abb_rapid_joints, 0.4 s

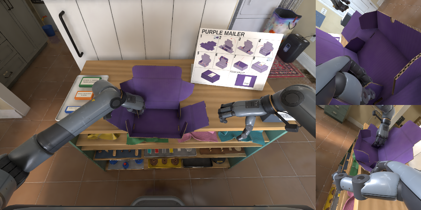R joints -12 65 5 124 93 -71 -48, 418 -308 953, 2 1 -100, 33 94 1, 35, tips 90 31 98, 27 81 105, 6 85 111, -16 79 106. L joints 22 43 -38 111 60 -61 -45, 528 103 881, 26 5 -96, -8 100 3, 0, tips 17 -41 123, 24 -56 125, 6 -52 124, -13 -50 120. Torso joints 718. Base. Head 0 53. Camera 121 -1 1466, 61 0 -79, 0 -100 0
T_ROB_R: MoveAbsJ [-12.2,65.0,5.2,124.3,92.9,-70.8,-48.2], vmax, fine, tool0;
T_ROB_R: g_MoveTo 35.0;
T_ROB_R: Set_thumb [89.9,31.5,98.4];
T_ROB_R: Set_index [27.3,81.2,104.8];
T_ROB_R: Set_middle [5.6,84.8,111.0];
T_ROB_R: Set_ring [-15.8,79.0,105.6];
T_ROB_L: MoveAbsJ [22.0,43.4,-38.2,110.6,59.7,-60.7,-44.7], vmax, fine, tool0;
T_ROB_L: g_MoveTo 0.0;
T_ROB_L: Set_thumb [17.1,-41.4,122.9];
T_ROB_L: Set_index [24.3,-55.7,124.6];
T_ROB_L: Set_middle [5.6,-52.4,124.0];
T_ROB_L: Set_ring [-12.8,-49.6,119.6];
Set_torso [718.3];
Set_base [0.0,0.0,0.0];
Set_head [0.0,52.7];

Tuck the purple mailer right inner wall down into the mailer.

T_ROB_R: MoveAbsJ [-9.3,57.2,3.0,114.7,96.3,-66.9,-61.3], vmax, fine, tool0;
T_ROB_R: g_MoveTo 41.8;
T_ROB_R: Set_thumb [91.3,24.5,97.0];
T_ROB_R: Set_index [27.6,81.2,104.8];
T_ROB_R: Set_middle [5.6,84.3,110.6];
T_ROB_R: Set_ring [-15.7,78.9,105.6];
T_ROB_L: MoveAbsJ [22.2,42.8,-38.8,108.5,60.4,-60.6,-45.7], vmax, fine, tool0;
T_ROB_L: Set_thumb [22.4,-76.3,103.9];
T_ROB_L: Set_index [22.3,-34.5,114.5];
T_ROB_L: Set_middle [5.6,-41.2,118.6];
T_ROB_L: Set_ring [-12.8,-47.2,118.6];
